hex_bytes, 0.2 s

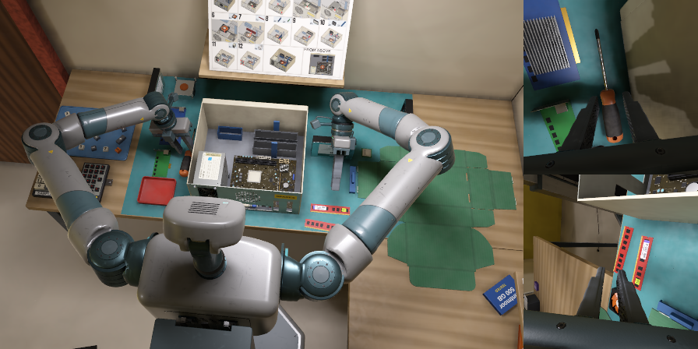R 217 1416 680, -7 71 -70, 7 71 71, 20. L -281 1505 863, 22 97 -4, 97 -23 -13, 40. Base. Camera 2401, -1 89 45, 100 1 0

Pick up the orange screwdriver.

800800800800800800D778027D98B5800800800AFE800800800
